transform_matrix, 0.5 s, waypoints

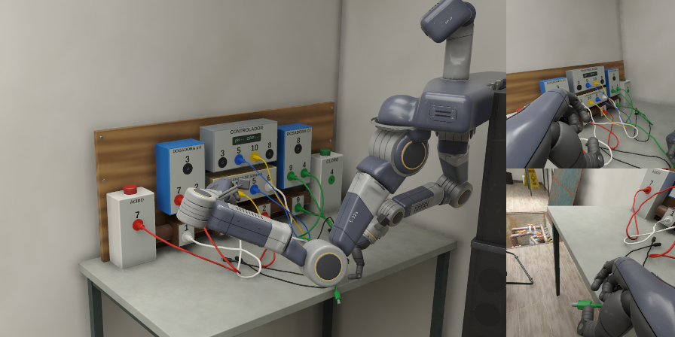R 270 56 37, -16 42 -89, 88 47 6, 13, tips 17 28 106, 18 67 107, 6 44 74, -10 40 66, -21 39 60. L 423 330 295, -8 -75 -66, -64 55 -54, 13, tips 17 -27 106, 17 -67 107, 6 -43 74, -10 -40 66, -22 -39 60. Base. Camera -388 1478 769, 54 -80 -26, -83 -56 1
right matrix: -0.451 0.878 -0.162 0.270 0.774 0.475 0.419 0.056 0.445 0.063 -0.893 0.037; gripper: 0.013; thumb: 0.017 0.028 0.106; index: 0.018 0.067 0.107; middle: 0.006 0.044 0.074; ring: -0.010 0.040 0.066; little: -0.021 0.039 0.060
left matrix: -0.764 -0.640 -0.080 0.423 -0.380 0.546 -0.746 0.330 0.521 -0.540 -0.661 0.295; gripper: 0.013; thumb: 0.017 -0.027 0.106; index: 0.017 -0.067 0.107; middle: 0.006 -0.043 0.074; ring: -0.010 -0.040 0.066; little: -0.022 -0.039 0.060
base: 0.000 0.000 0.000

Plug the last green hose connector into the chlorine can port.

right matrix: -0.628 0.770 0.111 0.278 0.759 0.576 0.305 0.066 0.171 0.276 -0.946 -0.014; thumb: 0.017 0.027 0.106; index: 0.017 0.068 0.107; ring: -0.010 0.040 0.067; little: -0.021 0.039 0.059
left matrix: -0.763 -0.641 -0.080 0.423 -0.380 0.546 -0.746 0.330 0.522 -0.539 -0.661 0.295; thumb: 0.016 -0.028 0.106; ring: -0.010 -0.040 0.065; little: -0.021 -0.039 0.060
